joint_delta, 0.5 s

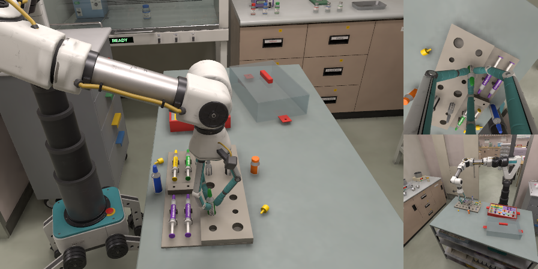R joints 63 96 -85 81 -84 69 6, 341 -654 56, 0 0 -100, -93 38 0, 12, tips 0 -10 199, 11 7 199, -13 7 199. Torso joints 462. Base. Camera 151 -1183 629, 26 78 -57, 94 -34 -4

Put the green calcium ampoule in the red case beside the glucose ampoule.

R532530591533482621514488t500512496i485491493m515491494
